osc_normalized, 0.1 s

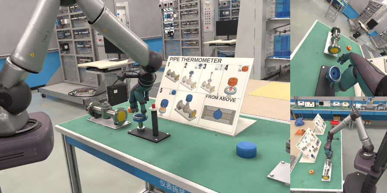R 485 101 888, 0 0 -100, -8 100 0, 73, tips 15 3 124, 24 91 126, 6 91 125, -10 40 66, -22 39 59. Base. Camera 190 -858 1214, 31 92 -26, 94 -34 -8

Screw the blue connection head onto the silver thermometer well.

[0.001, -0.001, -0.017, 0.000, 0.000, 0.000, -0.51, 0.000, 0.000, 0.000, 0.000, 0.000, 0.000, 0.000, 0.000, 0.000, 0.000, 0.000, 0.000, 0.000, 0.000, 0.000, 0.000, 0.000, 0.000]
